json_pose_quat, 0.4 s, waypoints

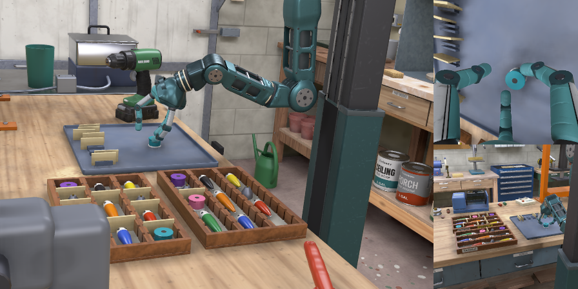R 442 12 45, 39 -6 -92, -91 14 -39, 51, tips 0 -34 152, 29 17 153, -30 17 152. Base. Camera 538 1486 490, -18 -94 -30, -98 16 8
{"arm": {"position": [0.442, 0.012, 0.045], "rotation": [0.131, -0.638, 0.743, -0.153], "gripper": 0.051, "thumb": [0.000, -0.034, 0.152], "index": [0.029, 0.017, 0.153], "middle": [-0.030, 0.017, 0.152]}, "base": [0.000, 0.000, 0.000]}

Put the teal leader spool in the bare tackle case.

{"arm": {"position": [0.442, 0.012, 0.037], "gripper": 0.041, "thumb": [0.000, -0.029, 0.152], "index": [0.025, 0.014, 0.153], "middle": [-0.026, 0.015, 0.152]}}
